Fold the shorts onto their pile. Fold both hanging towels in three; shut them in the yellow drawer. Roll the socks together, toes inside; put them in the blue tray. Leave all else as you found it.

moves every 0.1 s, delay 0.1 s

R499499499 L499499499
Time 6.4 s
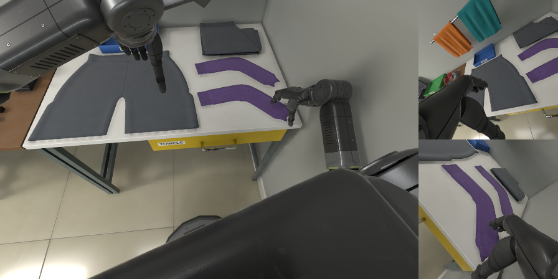C559 R571646367500600500461500592096t515488623i521606624m504606625r487607622l472604602e587622273 L472575340500600500539500408096t515512623i521394624m504394625r487393622l472396602e410550289 E477559

E506490
E520464
E539432
E554406
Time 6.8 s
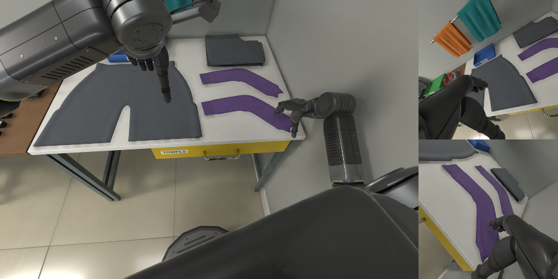C555 R577648363500600500466500594096t515488623i521606624m504606625r487607622l472604602e588624268 L476576340500600500535500406096t515512623i521394624m504394625r487393622l472396602e413551292 E480555

E559398
E551412
E532443
hold
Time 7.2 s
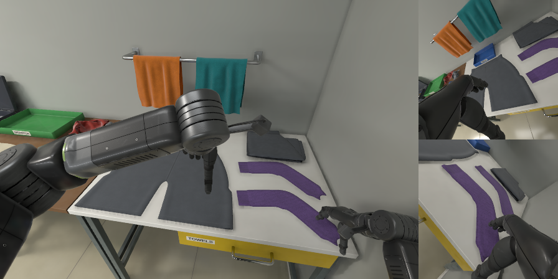C532 R605655338500600500488500599096t515488623i521606624m504606625r487607622l472604602e594631243 L502584339500600500512500401096t515512623i521394624m504394625r487393622l472396602e429558307 E493532

hold
hold
hold
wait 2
R496496501t500502501i500498501m500497500r500497500l500498501 L496500499500502500500t500498501i500502501m500503500r500503500l500502501
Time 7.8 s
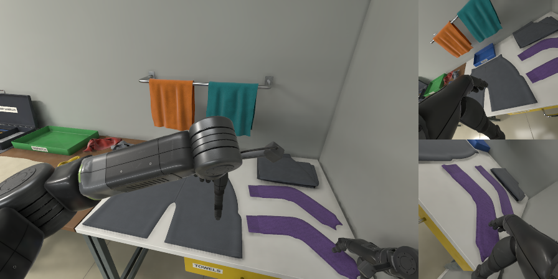C528 R608657334500600500492500600096t515488623i521606624m504606625r487607622l472604602e594633240 L506585339500600500509500400096t515512623i521394624m504394625r487393622l472396602e432560309 E495528

R491493504500499499500t500508501i500492501m500492500r500492500l500494503 L493502500500505500500t500492501i500508501m500508500r500509500l500506503e489496498
R483488508500497498500t500511501i500489501m500488500r500488500l500492504 L486504500500509500500t500489501i500511501m500512500r500512500l500508504e477493495
R476484511501496498500t500512500i500487500m500488500r500488500 L481506500500512500500t500488500i500513500m500512500r500512500e469497492
R470480515501495498500t500512500i500489500m500488500r500488500l501495502 L476508499500515499500t500488500i500511500m500512500r500512500l501505502
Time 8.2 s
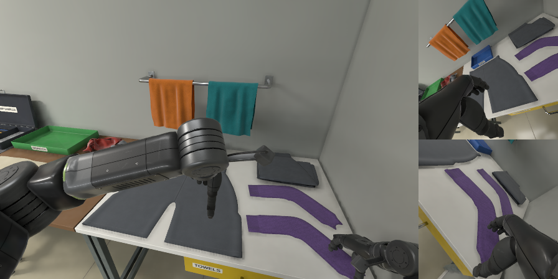C528 R603653337501600500489500599083t515498624i521595626m504596625r488596622l472598606e594633242 L502587339499600500499500400083t515502624i521405626m504404625r488404622l472402606e426558308 E495528

R465479517501495498500i500494500m500493500r500494500l501494503 L474512498500518499500i500506500m500507500r500506500l501506503
R463480518500495498500t500513500i500494500m500496500r500493500l500491503e495503526 L474513497500519500500t500487500i500506500m500504500r500506500l500509503
R463480518501495498500t500503500i500499500m500498500r500498500l500492502e493502528 L475512496500519500500t500497500i500501500m500502500r500502500l500508502
R463482518501494497500t500504500i500498500m500498500r500496500e491500528 L476513495500519500500t500496500i500502500m500502500r500504500e467520481
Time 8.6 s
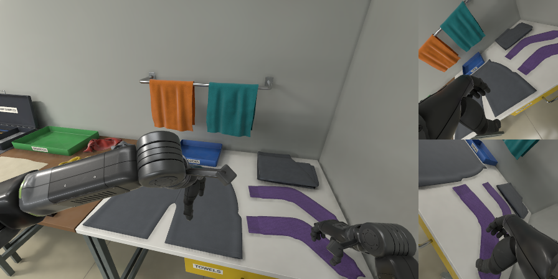C528 R590646344505600501482500598060t515511624i521585625m504587625r488586622l472589609e593632250 L492592338500600500473500404060t515489624i521415625m504413625r488414622l472411609e411563303 E495528

R462483518501494497500t501519497i500489499m500493499 L476513494500519500500t501481497i500511499m500507499
R461486517501495498500t500499500i500498500m500498500 L477515493500519500500t500501500i500502500m500502500
R461487518501495498500m500499500 L477515493500519499500m500501500
R461490519501494498500i500504500 L478516492500519499500t499511501i500496500
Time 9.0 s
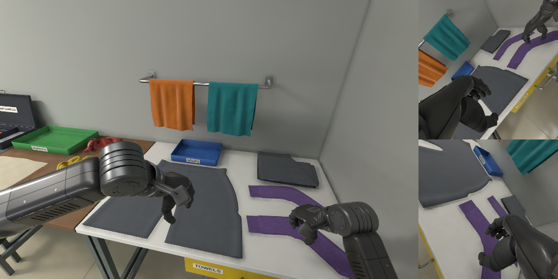C528 R574639352508600503474500596049t515518624i521580625m504583625r488583622l473586609e588632262 L482598336500600500447500415048t515482624i521420625m504417625r488416622l473414609e398570294 E495528

R461492519501494498500t500496500 L479516491500518500500
R461495518501493497500 L481517490500518500500t500501500
R460497518502490497500 L482517490500519500500
R460499518503487497500 L482518489500519500500
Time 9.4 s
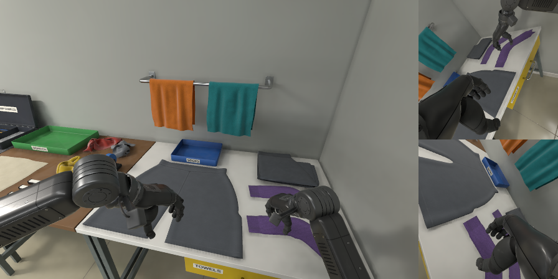C528 R557637361512599505464500593057t515511624i521583625m504583625r488583622l473586609e582630273 L474606333500600500426500433057t515489624i521417625m504417625r488416622l473414609e388575284 E495528

R460499518504485496500 L482519487500519500500
R459499518504485496500 L483520485500519500500
R459499519504484497500 L483521484500519500500
R458500519504484497500 L483522483500519500500
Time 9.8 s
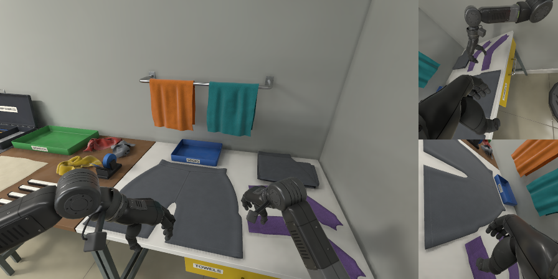C528 R540637370516598512444499583057t515511624i521583625m504583625r488583622l472586609e575627282 L466615327500600500410500457057t515489624i521417625m504417625r488416622l473414609e381578276 E495528

R458500519505484496500e485489520 L484522482500519500500
R458500519505485496500e489485521 L485523480500519500500
R458501519504485497500e492481523 L485524479500519500500
R457501519504484497500e494475526 L485525478500519501500
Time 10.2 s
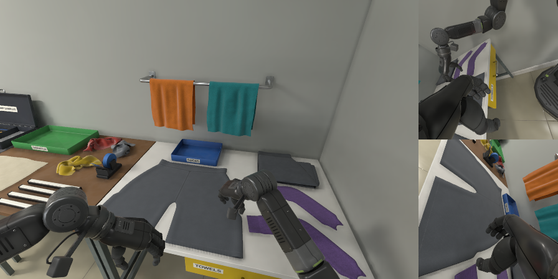C528 R522637379519596522427499568057t515511624i521583625m504583625r488583622l472586609e569621291 L459625320501600500401501484057t515489624i521417625m504417625r488416622l473414609e378581268 E495528

R458502519504484497500e490474526 L486526478500518501500
R462502518504486497500e482478521 L488524479500517500500
R467502515503488498500 L490520481500515500500
R476501511502492499500 L493514486500510500500
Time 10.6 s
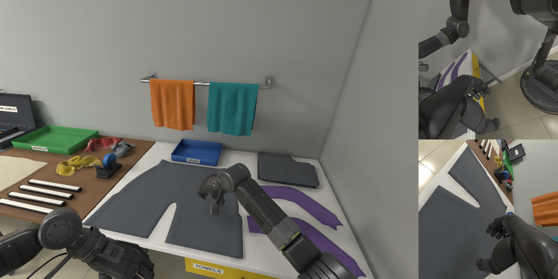C528 R504639388518593531414500550057t515511624i521583625m504583625r488583622l472586609e563611301 L453636311501600500400501510057t515489624i521417625m504417625r488416622l473414609e375583262 E495528

R486500506502495500500 L497508491500506500500
R495500502 L500503495500503501500
hold
hold
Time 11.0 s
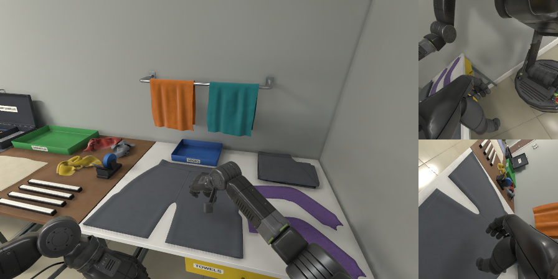C528 R499639390517593534410500545057t515511624i521583625m504583625r488583622l472586609e558608304 L452639308500600500402500518057t515489624i521417625m504417625r488416622l473414609e375584260 E495528

R501499499
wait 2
R501498499
L502498498
R502498498
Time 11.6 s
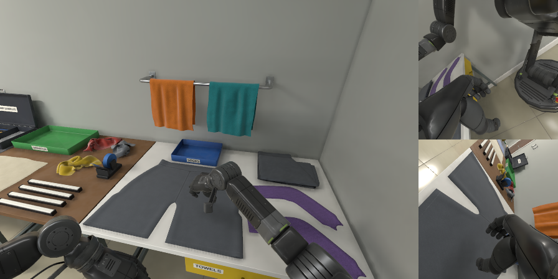C528 R498639390517593534411500545057t515511624i521583625m504583625r488583622l472586609e558608304 L451639308500600500402500518057t515489624i521417625m504417625r488416622l473414609e375584260 E495528

hold
R501499499
hold
E503509
R501498499 E510532
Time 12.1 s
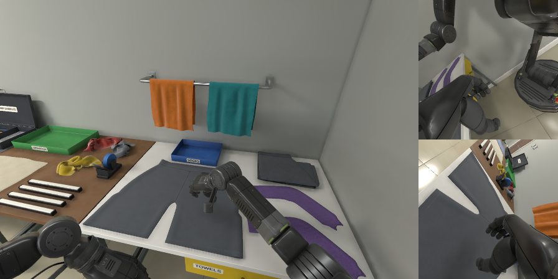C528 R499639390517593534411500545057t515511624i521583625m504583625r488583622l472586609e558608304 L452639307500600500402500518057t515489624i521417625m504417625r488416622l473414609e375584260 E495528

E518563
E525588
E527594
E523580
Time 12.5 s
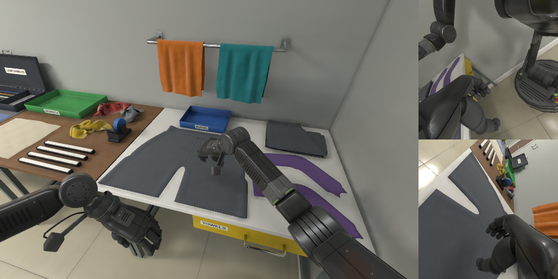C540 R508635392519593533413500550057t515511624i521583625m504583625r488583622l472586609e562603302 L456635312500600500403500523057t515489624i521417625m504417625r488416622l473414609e377580269 E498540

hold
hold
hold
hold
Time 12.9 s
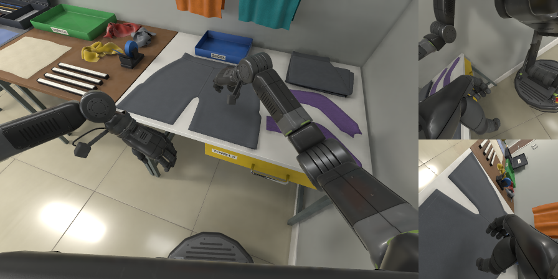C556 R521630394521593531417500556057t515511624i521583625m504583625r488583622l472586609e568598300 L463630318500600500405500531057t515489624i521417625m504417625r488416622l473414609e381575282 E503555

hold
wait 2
B501501500
B505503500
B512508500
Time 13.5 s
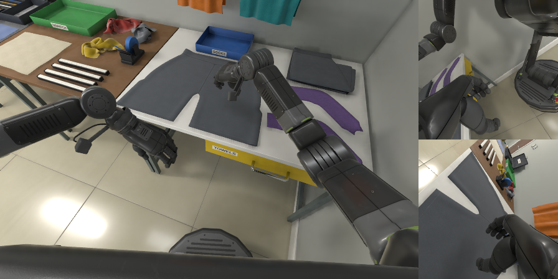C556 R521629394521593531418500557057t515511624i521583625m504583625r488583622l472586609e568598301 L463630318500600500405500531057t515489624i521417625m504417625r488416622l473414609e380575283 E503556

L500500501 B520513500
B528518500
B535522500
B541526499
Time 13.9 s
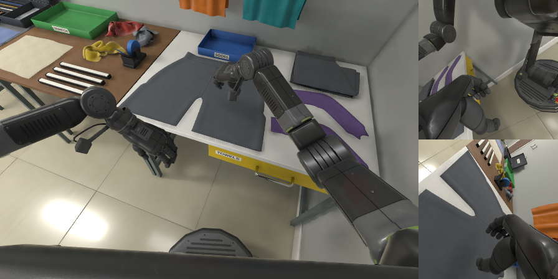C556 R521629395521593531417499557057t515511624i521583625m504583625r488583622l472586609e567598302 L463629319500600501405500531057t515489624i521417625m504417625r488416622l473414609e380575284 E503556

B547530499
B551532500
B555535500
B557536499
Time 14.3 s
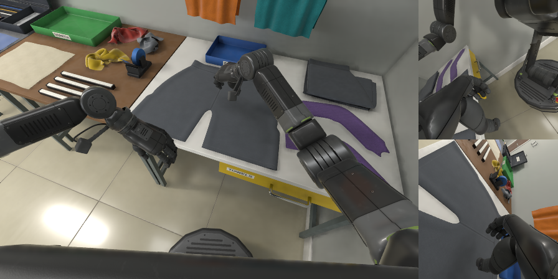C556 R521629394521593531418500557057t515511624i521583625m504583625r488583622l472586609e567598301 L463630319500600501405500531057t515489624i521417625m504417625r488416622l473414609e380575283 E503556

B559538499
B560538500
B558537500
B556536500
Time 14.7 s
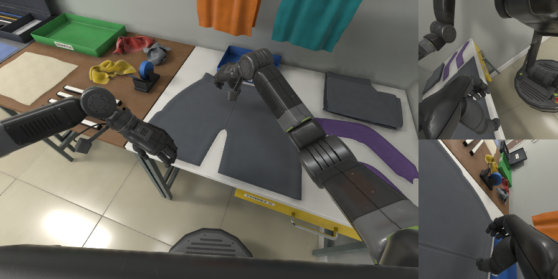C556 R521630394521593531418500557057t515511624i521583625m504583625r488583622l472586609e568598300 L463630319500600500405500531057t515489624i521417625m504417625r488416622l473414609e381575282 E503556

B554534499
B551532499
B546530500
B540526500
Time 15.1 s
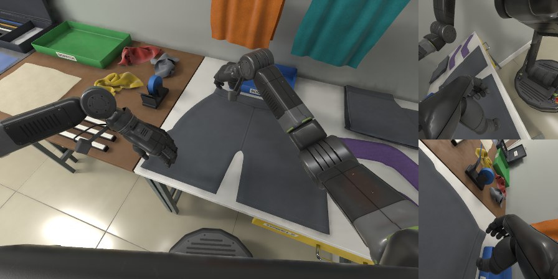C556 R521629394521593531418500557057t515511624i521583625m504583625r488583622l472586609e568598300 L463630318500600500405500531057t515489624i521417625m504417625r488416622l473414609e381575282 E503556

B535522500
L502498498500500500500 B527517500
B520513500
B512508499
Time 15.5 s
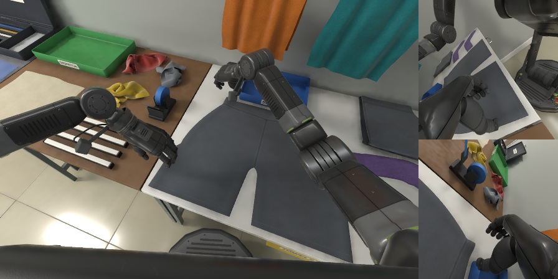C556 R521630393521593531418500557057t515511624i521583625m504583625r488583622l472586609e569599299 L464630318500600500405500531057t515489624i521417625m504417625r488416622l473414609e381575281 E503556

hold
hold
hold
R502502501 L501502499
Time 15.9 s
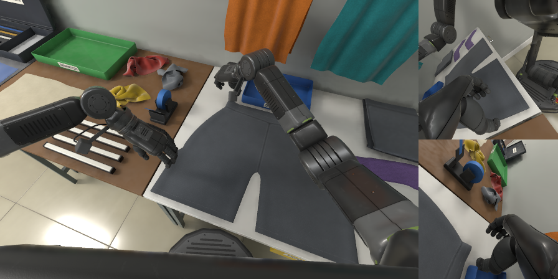C556 R521629393521593531418500557057t515511624i521583625m504583625r488583622l472586609e569599300 L464630318500600500405500531057t515489624i521417625m504417625r488416622l473414609e381575282 E503556

R502507504499499500500 L501507499500501500500
R504513506499497500500 L503514497500502500500
R507518507499496501500 L505519494500502500500
R509522506499495501500 L505523492500502500500
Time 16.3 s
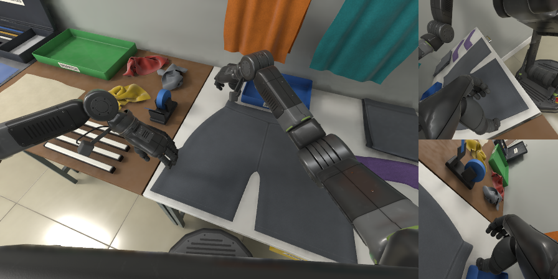C556 R522632395521593531416500555057t515511624i521583625m504583625r488583622l472586609e567598301 L464633318500600500405500532057t515489624i521417625m504417625r488416622l473414609e381576283 E503556

R508524505499495501500 L504525493500503500500
R505525504500495501500 L503526495500503500500
R503525502500496501500 L502526497501503500500
R502524500 L501525498
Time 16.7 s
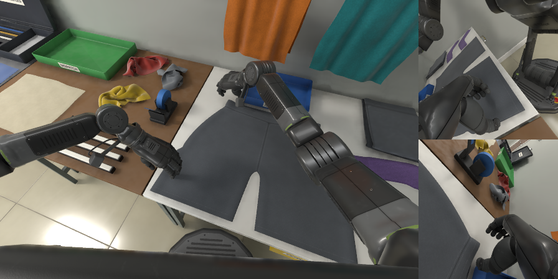C556 R524643398517594530413500549057t515511624i521583625m504583625r488583622l472586609e565597302 L465644315500600500407500536057t515489624i521417625m504417625r488416622l473414609e383581283 E503556

R501521499500499500500 L501522499
R500516499 L501516499
R500509499 L501509499
R501503499 L501503499
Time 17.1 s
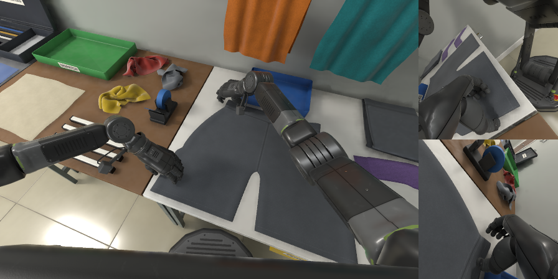C556 R525653398516594530411500547057t515511624i521583625m504583625r488583622l472586609e562597302 L465654315500600500407500538057t515489624i521417625m504417625r488416622l473414609e385585282 E503556

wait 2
R501499499
hold
L500499500
hold
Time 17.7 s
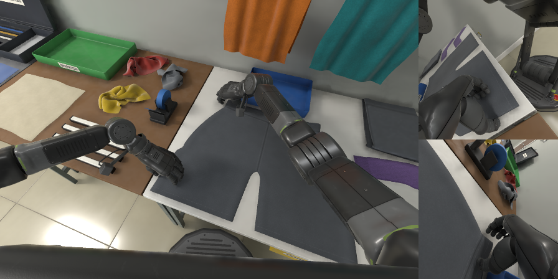C556 R525654398516594531412500547057t515511624i521583625m504583625r488583622l472586609e562597302 L465655315500600500407500538057t515489624i521417625m504417625r488416622l473414609e386586282 E503556

hold
hold
R501501499 L501500499
R501503499 L501502499
R501503499 L501503499
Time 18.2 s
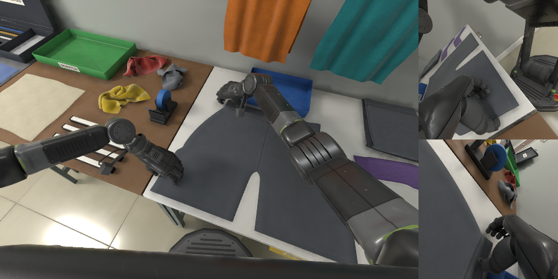C556 R525654398516594531412500547057t515511624i521583625m504583625r488583622l472586609e562597302 L465655315500600500407500537057t515489624i521417625m504417625r488416622l473414609e386586282 E503556

R501503499 L501503500
hold
R501502499 Lm500500501
hold
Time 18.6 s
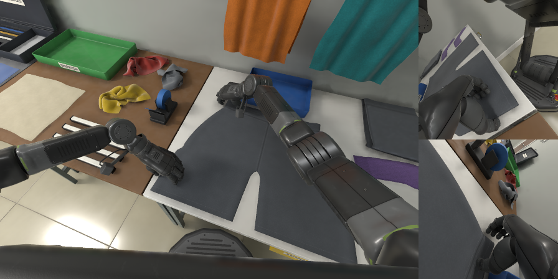C556 R525655399516594531412500547057t515511624i521582625m504583625r488583622l472586609e561597302 L465655316501600500407501538056t515489624i521418625m504417625r488416622l473414609e386586283 E503556

Li500499501
Rt500504500i500497500m500497500r500497500l500498500 Lt500497500i500503501m500502501r500503500l500502500
R501501499t500506500i500495500m500495500r500495500l500496500 L500501499t500495500i500505500m500505500r500505500l500504500
R501500499m500495500r500495500l500496500 Lt500495500i500505500r500505500l500504500
Rt501505500i500495500m500495500r500495500l500496500 L499501500t500496500i500505500m500505500r500505500l500504500
Rt501504500i501495500m500495500r500495500l500496500 Lt500496500i500505500m500505500r500505500l500504500
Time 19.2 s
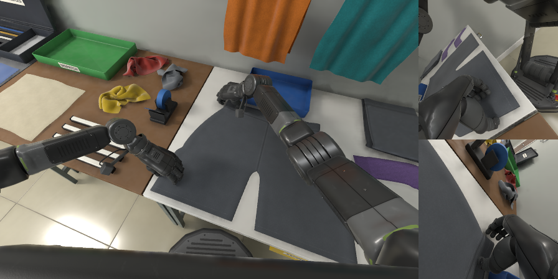C556 R524655399516594531412500547050t514514624i520579625m504579625r488579622l473582609e561597302 L466655316501600500407501538049t515485624i521421625m504421625r488421622l473418609e386586282 E503556

Rt500504500m500495500r500495500l500496500 Lt500496500i500506500m500505500r500505500l500504500
Rt500504500i500496500m500495500r500495500l500496500 Lt500496500i500506500m500505500r500505500l500504500
Rt500504500i500496500m500495500r500495500l500496500 Lt500496500i500506500m500505500r500505500l500504500
Rt500504500i500496500m500495500r500495500l500496500 Lt500496500i500506500m500505500r500505500l500504500
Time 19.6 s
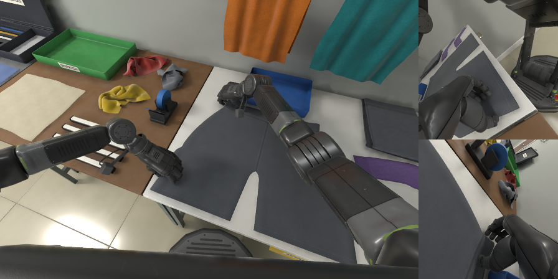C556 R524655399516594531412500547042t515517624i521575625m504573625r488573622l472577609e561597302 L465655316501600500407501538040t515481624i521425626m504426625r488427622l472423609e386586282 E503556

Rt500505500i500496500m500495500r500495500l500496500 Lt500496500i500507500m500505500r500505500l500504500
Rt500505500i500496500m500495500r500495500l500495500 Lt500496500i500507500m500505500r500505500l500505500
Rt500505500i500496500m500495500r500495500l500495500 Lt500495500i500507500m500505500r500505500l500505500
Rt500505500i500496500m500495500r500495500l500495500 Lt500495500i500508499m500505500r500505500l500505500
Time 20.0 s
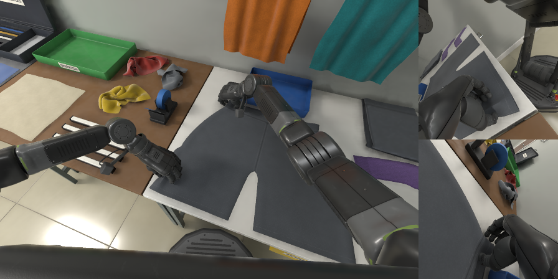C556 R524655399516594531412500547033t515521624i521571625m504567625r488566622l472571609e561597302 L465655316501600500407501538030t515476625i521431626m504431626r488433622l472429609e386586282 E503556

Rt500506500i500496500m500495500r500495500l500495500 Lt500495500i500508499m500506500r500505500l500505500
Rt500506500i500496500m500495500r500495500l500495500 Lt500495500i500508499m500506500r500505500l500505500
Rt500506500i500495500m500495500r500495500l500494500 Lt500495500m500506500r500505500l500506500
Rt500507500i500495500m500495500r500494500l500494500 Lt500495500i500506500m500506500r500505500l500506500
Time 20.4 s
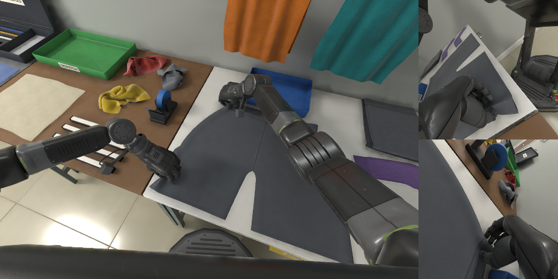C556 R524655399516594531412500547023t515526625i521568625m504561625r488560622l472565609e561597302 L465655316501600500407501537017t515471625i521438626m504438626r488440622l472435609e386586283 E503556

Rt500507500i501495500m500495500r500494500l500494500 Lt500495500i500506500m500506500r500505500l500506500
Rt500508499i501495500m500494500r500494500l500494500 Lt500494500i500506500m500506500r500505500l500506500
Rt500508499i500494500m500494500r500494500l501494500 Lt500494499i500507499m500506499r500505500l501506500
Rt500508499i500494499m500494499r500494500l501494500 Lt500493499i500508499m500507499r500505500l501506500
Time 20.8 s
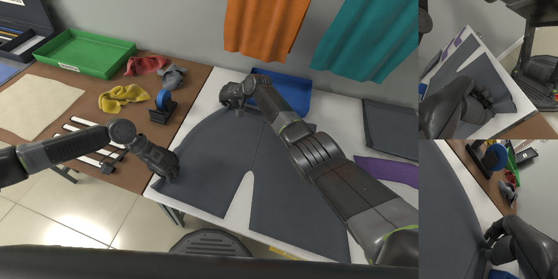C556 R524655399516594531412500547012t515532625i521563626m504555626r488553622l472557610e561597302 L465655316501600500407501538008t515467625i521443626m504444626r488446622l472443610e386586283 E503556

Ri500493499m500494499l500494500 Lt500492499i500508498m500507499r500506500l500506500
Rt500506500i500494500 Lt500496499i500505499m500502499
Rt500502499i500495500 L499502499t501485495i499508497m500505497
Ri500493500m500496499 Lt503473489i498514494m501509495
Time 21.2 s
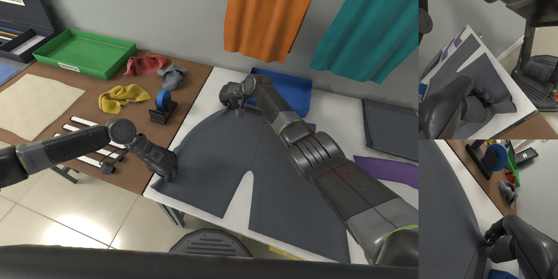C556 R524655399516594531412500547003t515536625i521557626m504550626r488547622l472550610e561597302 L465655316501600501407501538003t514466626i522448626m504446627r487452622l472450610e386586283 E503556

Ri500492499 Lt505462482i497520491m501513494
Ri500491498 Lt505462481i498521490
Rt501510498i499494498m500497498
Rt502522493i499490496m501494497 Lt505463481
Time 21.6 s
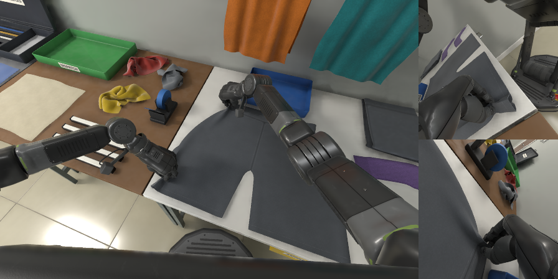C556 R524655399516594531412500547002t515533625i522552626m504549626r488547622l472549610e561597302 L465655316501600501407501538000t515463625i522449626m504448626r488453622l472451610e386586283 E503556

Rt504534486i498484493m501491495
Rt505540480i498481490m502488493
R502500499i498481490 L500501498
R503498499i498480490 L501498498
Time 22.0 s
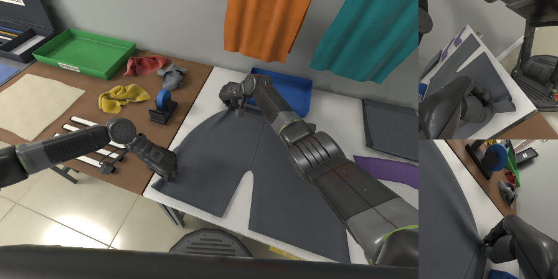C556 R524655399516594531412500547000t514535625i521550626m502549626r488547622l472549610e561597302 L465655316501600501407501538000t514463625i521449626m504448626r488453622l472451610e386586283 E503556

R504495499t505538481 L503493497
R505490498 L506486496
R507486497m503489494 L510479495e499492505
R508483496t504535482 L513474494e500491507
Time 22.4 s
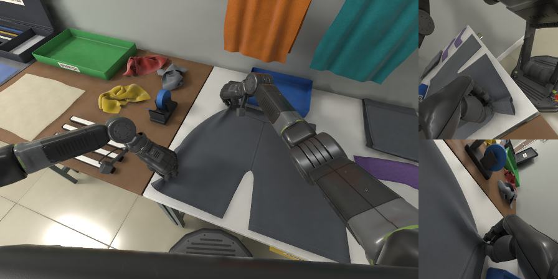C556 R525653398516594531412500547000t516539624i521553626m502548626r488547622l472549610e563598301 L467652315500600500407500537000t514462625i521448626m504450625r487453622l472451610e386585283 E503556

R508483496 L515472495e502492508
R508483497 L516472495
R508484497 L517473494
R509485497 L517474494
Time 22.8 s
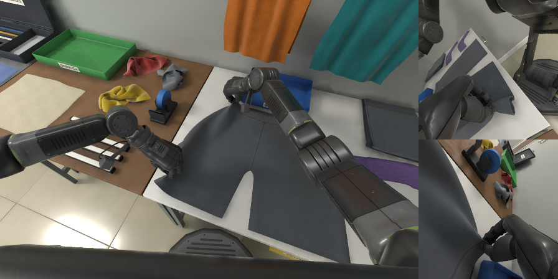C556 R528647397516594531412500547000t518539624i522554627m507549627r488547622l472549610e568599300 L472641313500600500407500538000t514462625i521448626m504449625r487453622l472451610e386582286 E503556

R509485496 L518475493
R510485496500499501500 L519476493
R511486496 L520477492500499500500
R510486496500498500500 L521478492
